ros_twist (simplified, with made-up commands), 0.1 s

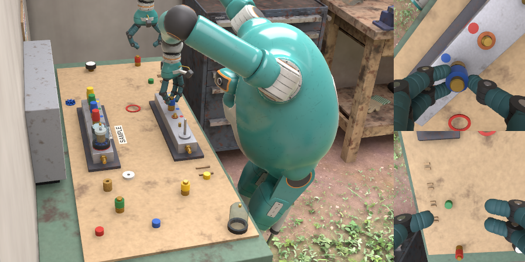R 420 -299 201, 1 0 -100, 98 18 1, 54, tips 0 -36 134, 12 34 134, -12 35 134. L 336 -60 103, 0 0 -100, 64 77 0, 16, tips 0 17 145, 12 -17 146, -12 -16 146. Base. Camera 444 1580 973, -11 -85 -52, -99 10 5

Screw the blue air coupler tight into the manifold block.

right_twist: {linear: {x: 0.000, y: 0.000, z: 0.000}, angular: {x: 0.00, y: 0.00, z: 0.00}}
right_gripper: {position: 0.054}
right_thumb: {thumb_x: 0.000, thumb_y: 0.000, thumb_z: 0.000}
right_index: {index_x: 0.000, index_y: 0.000, index_z: 0.000}
right_middle: {middle_x: 0.000, middle_y: 0.000, middle_z: 0.000}
left_twist: {linear: {x: 0.000, y: 0.000, z: 0.000}, angular: {x: 0.00, y: 0.00, z: -2.13}}
left_gripper: {position: 0.002}
left_thumb: {thumb_x: 0.000, thumb_y: 0.000, thumb_z: 0.000}
left_index: {index_x: 0.000, index_y: 0.000, index_z: 0.000}
left_middle: {middle_x: 0.000, middle_y: 0.014, middle_z: -0.005}
cmd_vel: {linear: {x: 0.000, y: 0.000}, angular: {z: 0.00}}
